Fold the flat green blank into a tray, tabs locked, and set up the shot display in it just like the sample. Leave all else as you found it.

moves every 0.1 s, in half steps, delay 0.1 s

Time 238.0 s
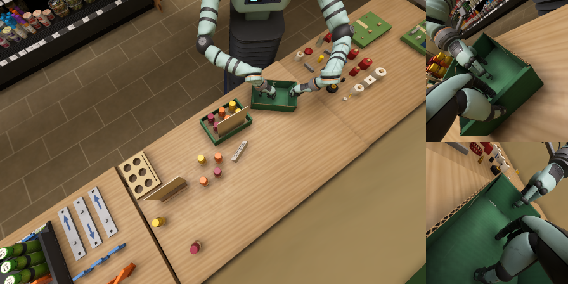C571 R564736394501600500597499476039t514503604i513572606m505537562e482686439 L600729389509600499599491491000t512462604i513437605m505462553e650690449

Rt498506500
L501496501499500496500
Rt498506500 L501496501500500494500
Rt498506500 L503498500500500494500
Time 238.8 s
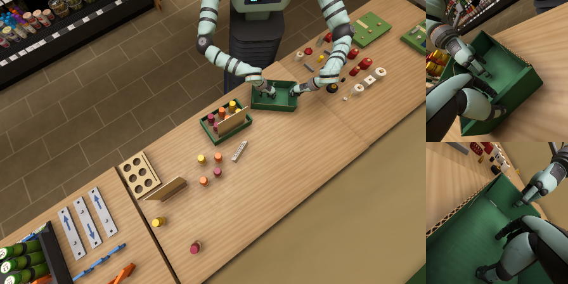C571 R564736394500600500597500476036t513506604i513573605m505537562e482685439 L600728389513599499599487491000t513461604i514437605m505462553e650689448

Rt499506500
Ri499498501
L503496500501500501500
L503496500501500510500
Rt500506500i500498501 L506496500501500518500
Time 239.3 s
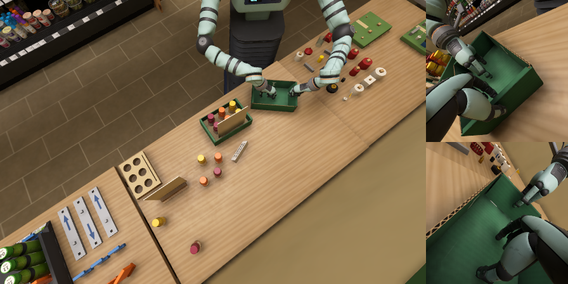C571 R564736394500600500597500476035t513507604i512573605m505537562e482685439 L600728389512599500599488491000t513461604i514437605m505462553e650689448

L506494500501500524500
L506492500503500525500e499518510
L504492499503500525500
L503490500501500524500
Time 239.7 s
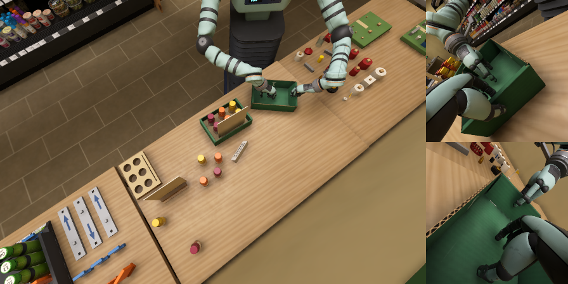C571 R564736394501600500597499476033t513508604i513572605m505537562e482685439 L601729389494600501599506491000t513460603i514437605m505462553e650692451

L503490500501500518500
Rt501503500 L503492500500500514500
Rt501503501
L503490500500500503500
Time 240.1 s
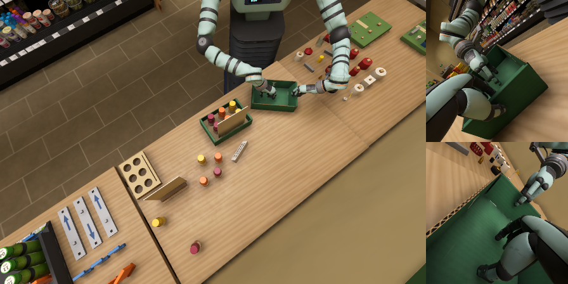C571 R564736394501600500597499476033t513509604i513572606m505537562e481685439 L601729389482598502598518491000t513460603i514438605m505462553e650695452

Rt501502501i500499500
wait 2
R496514504t501497500i500503500 L500496500
R496506504t501495500i500505500 L500498500
R497498503t501493500i500505500 L501498501
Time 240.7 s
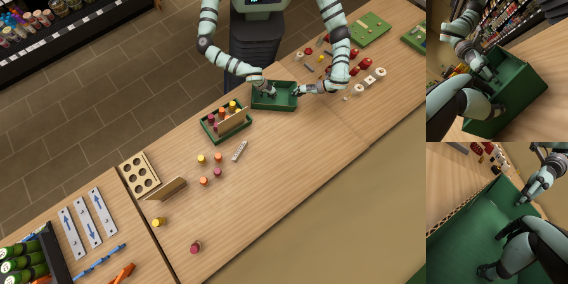C571 R564736394500600500597500476033t513509605i513572605m505537562e482685439 L601729389481598502598519491000t513460603i514437605m505462553e650695452

R501492504t501493500i500505500 Lt505474484i502528490
R521490513499498499500t500496500i500504500
R542492523499494496500t499499500i500501500
R559494531499492493500i500499500
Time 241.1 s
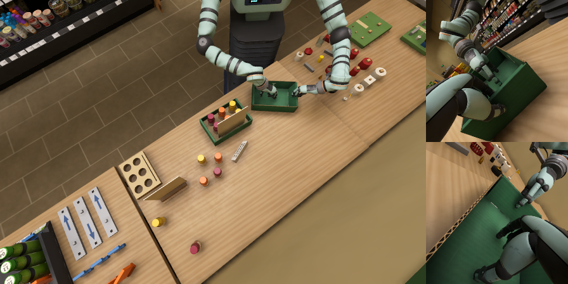C571 R566735395500600500597500477042t514502605i512578605m505537562e482685438 L601729388481598502598519491000t513460603i512437605m505462553e651695453

R565496534499492493500
R558496530499492493500
R545498523
R523504514500498497500 Lt502474484
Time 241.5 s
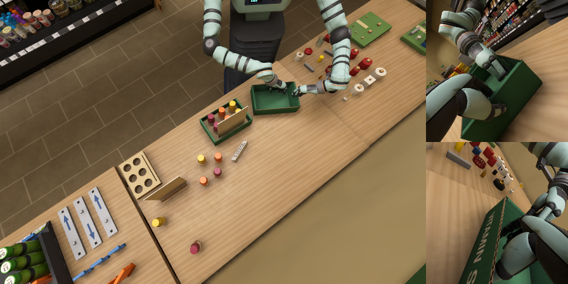C571 R580735401505600500598495483042t513502605i513577605m505537562e490687438 L601729388481598502598519491000t515460603i512437605m505462553e651695453

R504512507
R499516504
R497520503t500499500i501500500
Rt501504500i501496500m500500499
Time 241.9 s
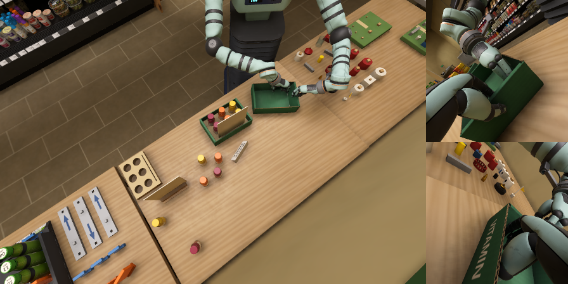C571 R583736402506600500598494484042t512502605i512575606m505537562e493688438 L601729389481598502598519491000t514460603i512437605m505462553e651695453

R496520501t501510500i501492500m500500497
Rt501508500i500495500
Rt501502501i500506500m500500501
hold
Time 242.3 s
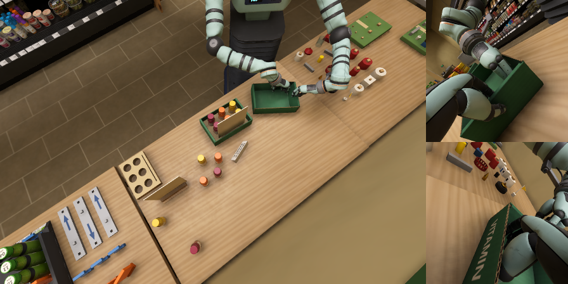C571 R583736402504600500599496484039t512501604i513568606m505537560e494687438 L601729389481598502598519491000t513460603i512437605m505462553e650695452

Rt501501501 Lt502474485i505529490
R499518501t501495500i500511499
R501518501t501489499i500515498
R501518501t501487498i500519497 L497494500
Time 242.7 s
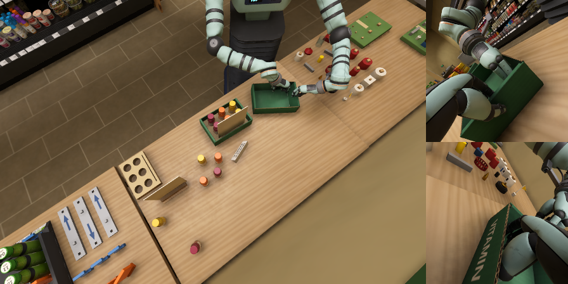C571 R583736402503600500599497484042t512500604i513573606m505537562e494687438 L601729389481598502598519491000t513460603i512438605m505462553e650695452

R501518501t502486496i500522494
R500518500t502485495i500523492 L499494501
R501516499t502488495i500522491 Lt502473483i504523491
R503512500t504493497i500518491 L500494500t503468483i505524490
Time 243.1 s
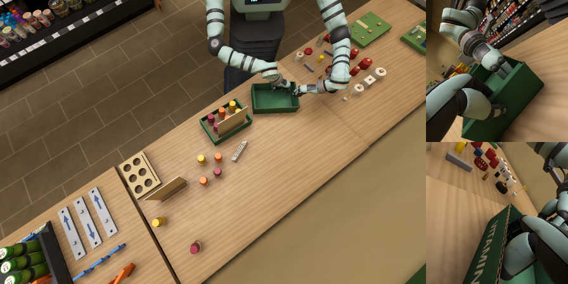C571 R584737402504600500599496484058t512490603i514584606m505537562e496687438 L601729389481598502598519491000t513460604i512443604m505462553e651695452

R504510501t504499500i499515493
R506508503t503503502i500515493 L499492501
R506508503t503506503i499516492
R507508501t505508503
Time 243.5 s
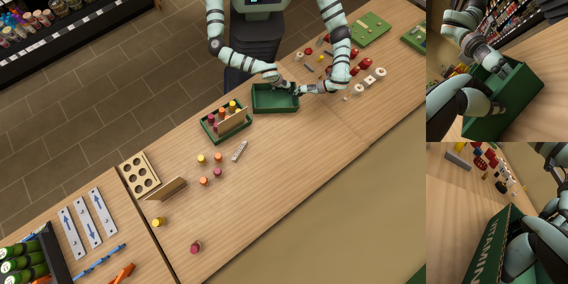C571 R585737402505600500599495484066t514483600i513586605m505537562e496688438 L602728388482598502598518491000t513460604i512444604m505462553e651694452

Rt505509503
Rt504510503i500517491
Rt503511503i500518491
Rt503512503
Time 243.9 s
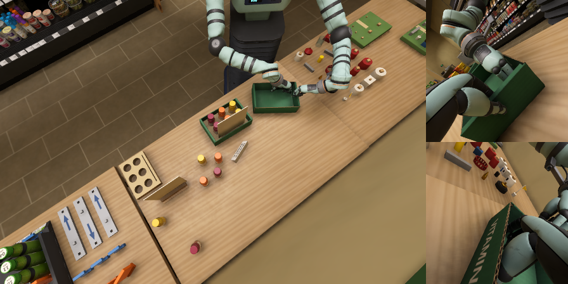C571 R585737401504600500599496484064t515485602i513587605m505537562e497687438 L602728388482598502598518491000t513460605i513444604m505462553e651694452

Rt502513503i499518490
Rt501513503
Rt500513502
Rt499511502
Rt499510501i499517490
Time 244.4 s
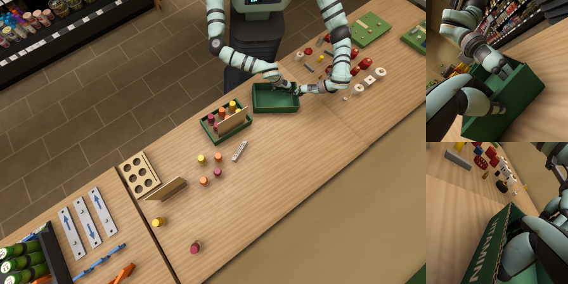C571 R585737402502600500599498484063t515487602i513588604m505537562e497687438 L602728388482598502598518491000t512461605i513445604m505462553e651694452

Rt500508501
R506510503t500507500i500517490
hold
R506510503t500507501
hold
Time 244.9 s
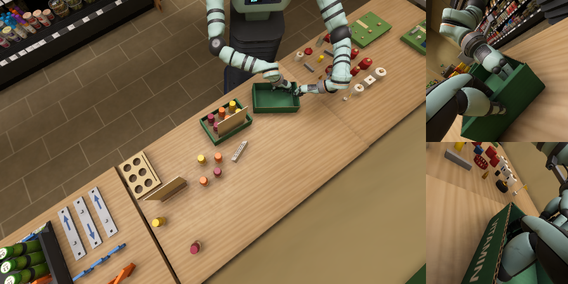C571 R585737402502600500599498484063t514487601i512588604m505537562e497687438 L602728388482598502598518491000t512461605i513445604m505462553e651694452

hold
Rt500508502
Rt500509502i501518490
Lt502469483i503520492
Rt499510502 L494502503500502494500t501473487i503516495
L496506501500500489500t501476489i503513496
Rt499510502 L494508503499500482500t501478491i503511497
L494512503499502476500t501480491i502510497
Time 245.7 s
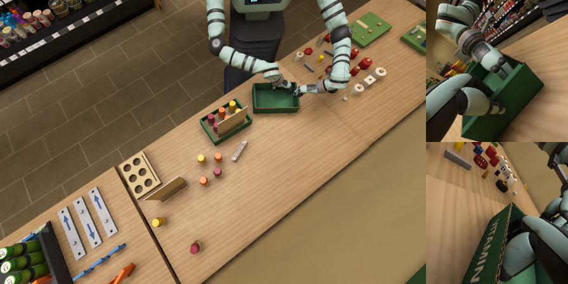C571 R585737402502600500599498483063t514487602i512589604m505537562e497687438 L602729388488599501599512492000t512460605i513444605m505462553e651694452

Rt499511502 L494516503499502473500t500481492i501509497
Ri502518490 L494520503500500472500t500482493i501508498m500501500
Ri502518490 L496522504500500475500t502483493i501509497
Rt499510502 L497524503500502480500
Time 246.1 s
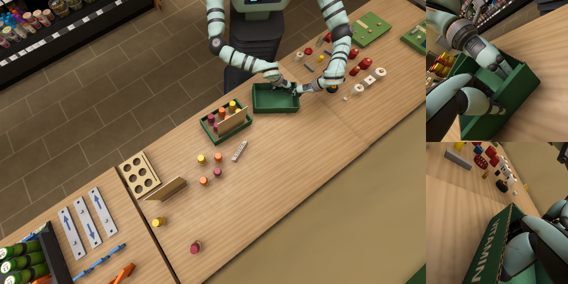C571 R585737402502600500599498483063t513488602i512589604m505537562e498687438 L602729388507600499599493491000t512461605i513444604m505462551e650691450

L497526503501502484500t503483493i502507498
Rt499510502 L499528504503500489500i501506499
Ri503517490 L500526503501500493500
L500526503
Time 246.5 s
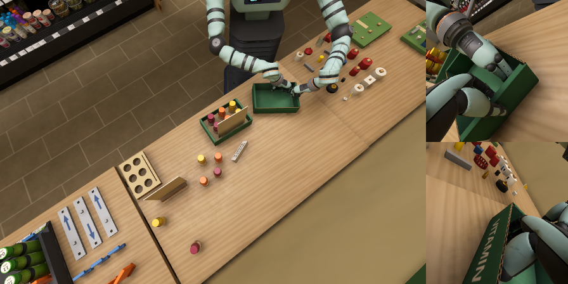C571 R585737402502600500599498483062t513488602i512590603m505537562e498687438 L601729388517599498598483491000t512463605i513446604m505462549e649689448

L500526503t502482493i501505499
Ri503517491
hold
Rt499511502
Ri503516491
hold
Ri504516491
Ri504516491
Ri504516491
Ri504515491
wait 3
Ri503515492
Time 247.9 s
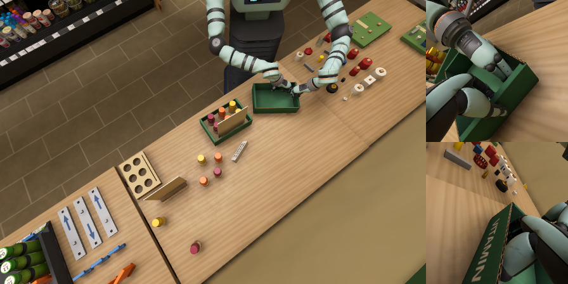C571 R585737402502600500598498483062t514488602i513590604m505537562e498687438 L601730388517598497598483491000t512464605i513447604m505462549e649689448

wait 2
Ri504515492
Rt498511502i504514492
Ri504514492
Rt498511502
Ri503514492
Rt498509501i503514492
Rt498508501i503513493
Rt498507501i503513493
Rt498506500i503513493
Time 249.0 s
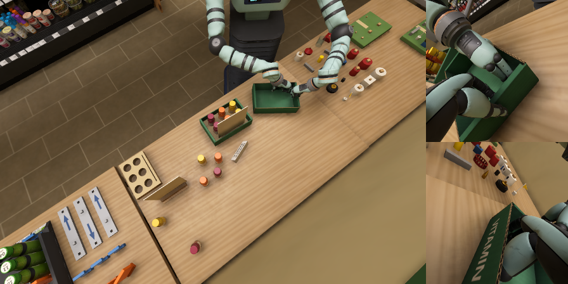C571 R585737402502600500598498483062t514489603i513590603m505537562e498687438 L601730388517598497598483491000t512464605i513447604m505462549e649689448

Ri503513493
Rt497506500
hold
Rt497507501
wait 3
Rt496508502i502513493
Ri502513493
Ri502513493
Rt497509502
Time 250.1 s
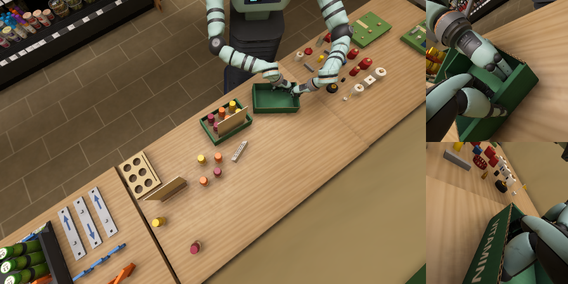C571 R585737402503600500598497483063t513488602i513589604m505537562e497687438 L601730388517598497598483491000t512464605i513447604m505462549e649689448

Ri503514493
hold
hold
hold
Ri503514492
hold
hold
hold
Rt496508501
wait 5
Rt496507501
hold
hold
hold
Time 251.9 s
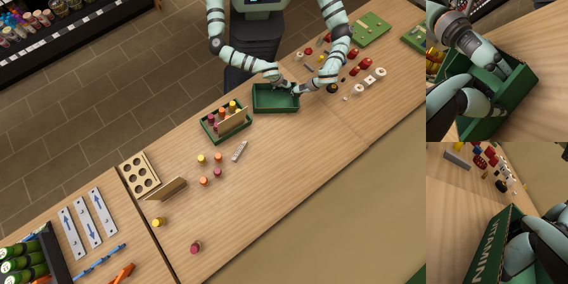C571 R585737402503600500598497483062t513488602i513589604m505537562e498687438 L601730388517598497598483491000t512464605i513447604m505462549e649689448

hold
hold
hold
hold
hold
Ri504515493
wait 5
Ri504514493
Ri503513493
Ri503512494
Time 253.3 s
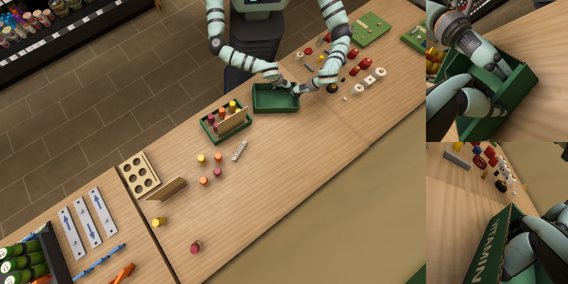C571 R585737402503600500598497482063t513488602i513589603m505537562e497687438 L601730388517598497598483491000t512464605i513447604m505462549e649689448

Ri503511495
Ri503508497
Ri503506499
Rt495508501i502504500
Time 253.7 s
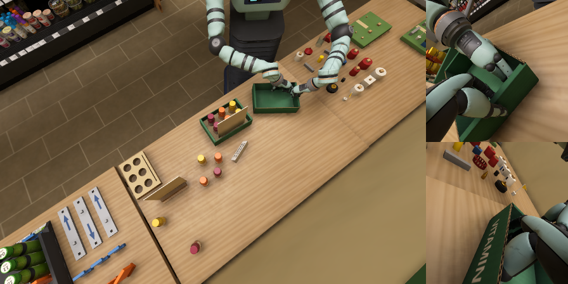C571 R585737402503600500598497482063t513488602i513589603m505537562e497687438 L601730388517598497598483491000t512464605i513447604m505462549e649689448

Ri502502500
Ri502501500
Ri502500500
Ri502500500
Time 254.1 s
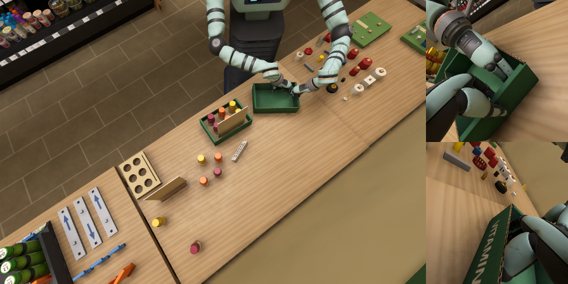C571 R586737402504600500598496483062t511488602i514587604m505537562e498687438 L601730388517598498598483491000t512464605i513447604m505462549e649689448

Rt497508501i501500500
Ri500499500
Rt498507501i499498500
Rt499507501i499499500
Rt500507501i499503500
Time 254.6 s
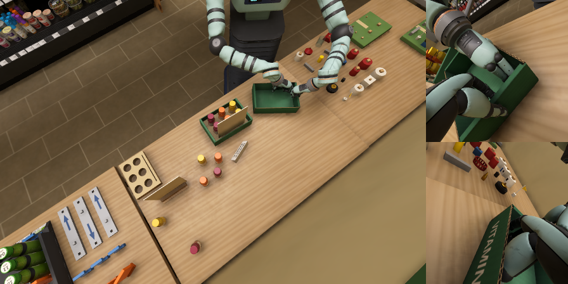C571 R586737402504600500599496483059t510489602i514584605m505537562e498687438 L601730388517598498598483491000t512464605i513446604m505462549e649689448

Ri498505499
Rt501506501i499504499
hold
Rt501506501i499505498
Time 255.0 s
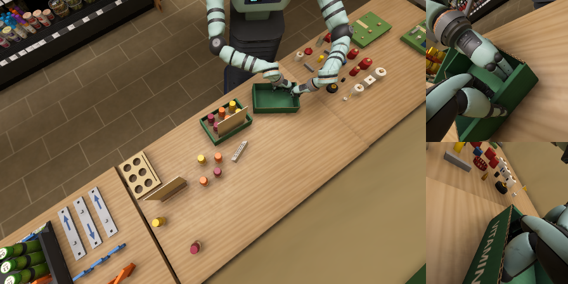C571 R586737402503600500599497484060t511489602i513586605m505537562e498687438 L601730388517598497598483491000t512464605i513447604m505462549e649689448

Rt502506501
Ri499506498
Ri499507497
Rt503506501i500507497
hold
Ri500507497
Rt504505501i500508497
hold
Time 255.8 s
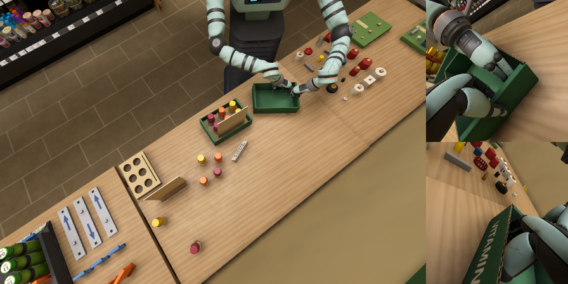C571 R586737402503600500599497484060t511490602i513587604m505537562e498687438 L601730388517598497598483491000t512464605i513447604m505462549e649689448

hold
Rt504505501
Ri500508496
Rt505504501
Ri500507497
Ri499505498
Ri499504499
Rt505505501i499502500
Rt506505501i500500501
R500510500t502513504i499488503 Lt502479492i501506498
R493506499t502518503i500483502 L501518501i501507498
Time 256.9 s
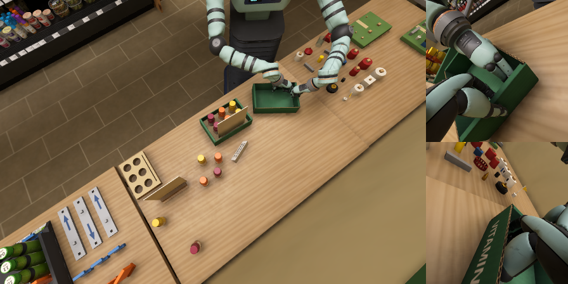C571 R586737402504600500599496484060t512489602i513586604m505537562e498687438 L601730388517598497598483491000t512464605i513447604m505462549e649689448

R483500497t501520503i500486501 L501514501
R473494490500500497500t501517501i500492499 L500510500
R466486483t500514500i500493499 L500506500
R453472476500498500500t499510500i500495500 L500504500
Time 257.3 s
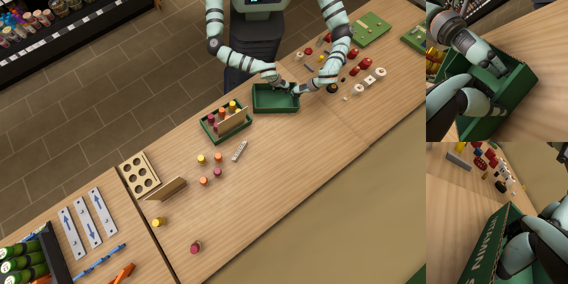C571 R582736400504600500599496484035t513505605i513569606m505537562e495687438 L601730388517598498598483491000t512463605i513446604m505462550e649689448

R445458473500498503500t500509500i500495500 L499502501
R445450476500498503500t500501500
R448446479501496504500t501507499i501490498m500500498
R449446480501496504500t500501500i500498500m500500501
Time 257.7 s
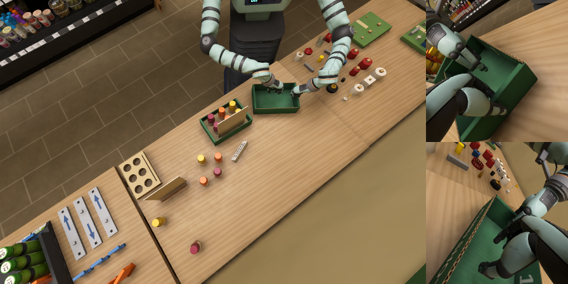C571 R570727395502600500599498486025t513513604i513564605m505537562e486682436 L601729388517598498598482491000t513462605i513445604m505461551e649689448

R446450480501496504500t500502500i500498500m500500501
R436464481501494504500t499501501i499503501
R431478484500492503500t500501500
R426490489500490500500t500501500
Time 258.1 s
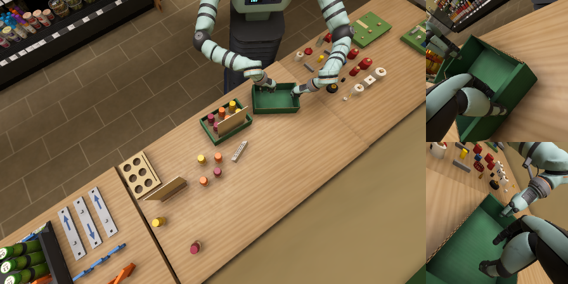C571 R557717390499600500599501490021t513515605i513561605m505537563e479676436 L601729388517598498598483491000t513462605i513445604m505461551e649689448

R434510493501490501500i500501500
R455540497501494507500
R479554499500496508500
R493544501500498506500
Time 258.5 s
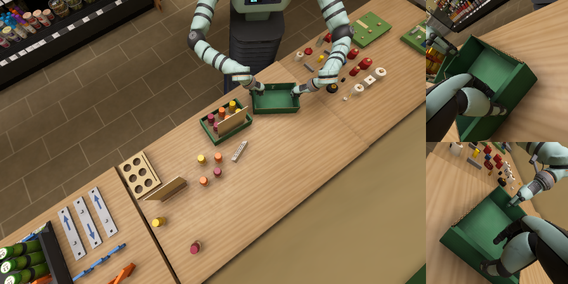C571 R545722389496600501600504496021t513516605i513562606m505537563e472677438 L601729388518598498598482491000t513462605i513445604m505461551e649689448

R499526501500500506500
R500512503
hold
hold
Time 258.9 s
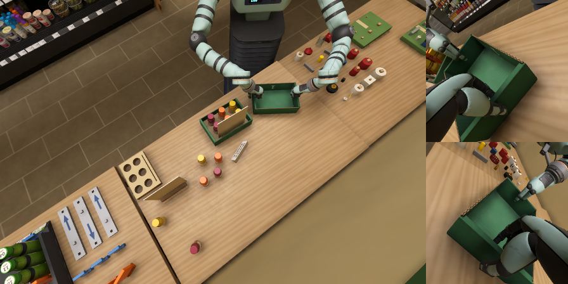C571 R545728389493600501600507496021t513516605i513562606m505537563e474679439 L601729388517598498598482491000t513462605i513445604m505461551e649689448

hold
hold
Lt501481493i501510497
R497498503
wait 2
R500494497500498497500t500502500i500498500
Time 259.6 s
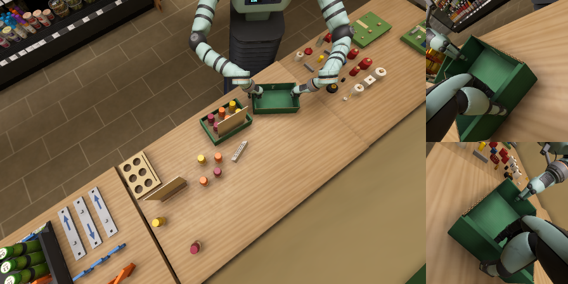C571 R545728389493600501600507496021t513516605i513563606m505537563e473679439 L601729388517598498598483491000t512463605i513445604m505461551e649689448

R501492493499498496500t500505500i500494500 Lt501479491i502512496
R500494494
Rt500505500i500494500
R499498501500498500500t499504500i500494500
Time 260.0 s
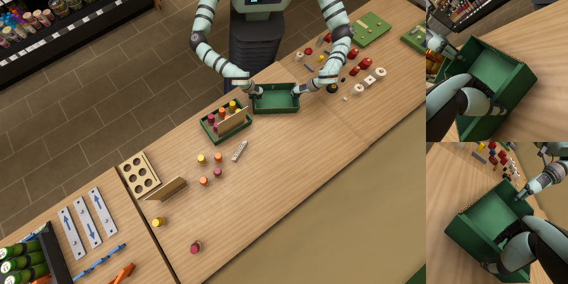C571 R545727387495600500600505497015t513520605i513558606m505537563e474680439 L601729388517598498598483491000t512462605i513445604m505461551e649689448

Rt499504500i500494500
Rt500504500i501494500
Rt500504500i501494500
Rt500505500i501494500
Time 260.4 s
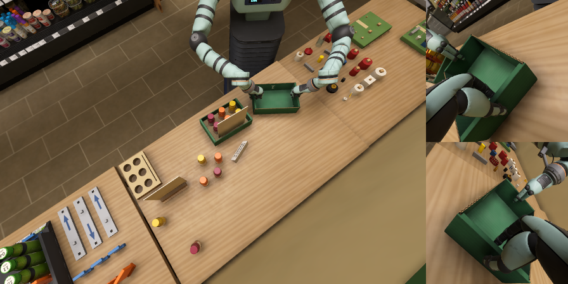C571 R545727387495600500600505498007t513525605i513551606m505537563e474680438 L601729388517598498598483491000t512462605i513445604m505461551e649689448

Rt500505500i500494500
Rt500505500 L500500500
R500496503t501504499i501494498 L500496500
R499490501t501511496i502487495m500500498 L500490500
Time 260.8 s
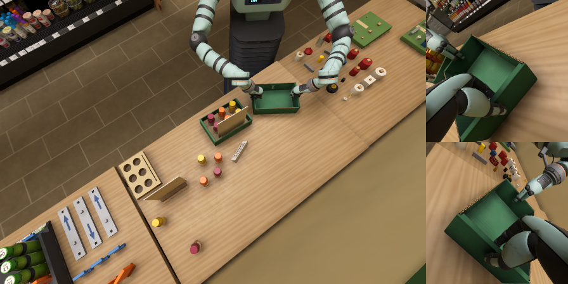C571 R545727387495600500600505498002t512528605i513547607m505537563e474680438 L601729388517598498598482491000t512462605i513445604m505462551e649689448

R499480501t502518493i504481491m500500497 L499480501
R500460503t502519492i504481491 L500460503
R500438506t502520492i504480491m500500497 L500438506
R494420514m500500497 L494420514
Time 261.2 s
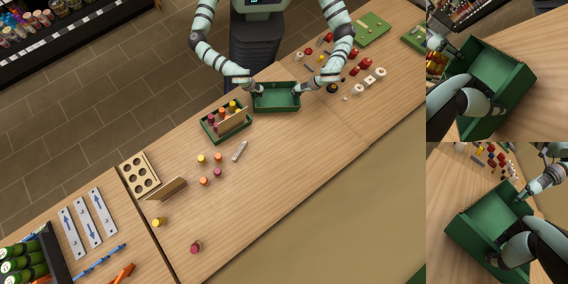C571 R545721387495600500600505498000t513529604i514545605m505537560e473677438 L601723388518598499598482491000t512462605i513445604m505462551e650686447

R486408525 L486410525
R473408549m500500497e449446508 L473406549
R460412573500502500500e432448523 L460412571t500480492i502513496
R449426593e421458537 L449426590
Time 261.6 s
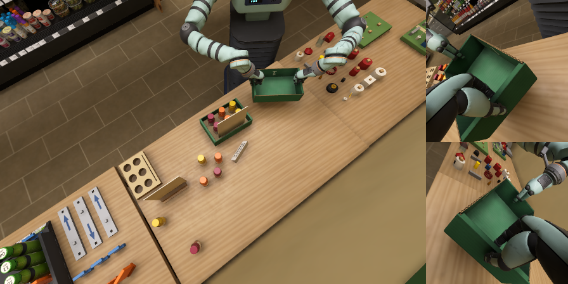C571 R541702395495600499600505497000t513529604i514545606m505537556e465667438 L597704395518598498598482491000t512462605i513445604m505462551e655677446

R443442605m500500498 L445442603501502501500
R442464609 L442462606
R443478605 L446478602e499494499
R450490592504500501500m500501498 L452490590e493502496
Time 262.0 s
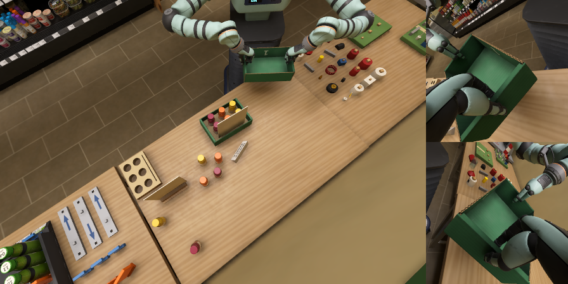C571 R529692417495600499600505497000t513529604i514545606m506537554e447658449 L585694417518598497598482490000t512462605i513444604m505461551e659671447

R462496575 L460496573e489502494
R474498551503500500500 L476498549503502500500e492500494
R486498528 L486498528e493502496
R496498513 L493500513
